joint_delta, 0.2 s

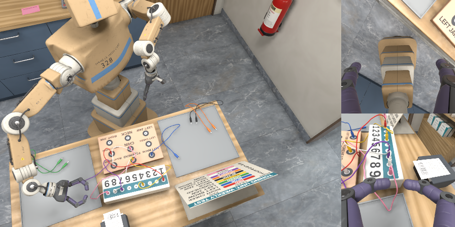R joints 6 95 -46 62 13 56 168, 395 -640 158, 74 43 -52, 55 -83 10, 19, tips 0 -20 129, 0 16 129. L joints 118 -14 -103 78 -76 29 -87, 347 -18 188, 0 0 -100, 0 -100 0, 126, tips 0 75 146, 0 -74 147. Torso joints 530. Base. Camera 786 -650 1310, -21 43 -88, 87 50 3

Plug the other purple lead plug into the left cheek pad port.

R459539532500431498457504t500500501i500504502 L500500500501500500500500 B500500500
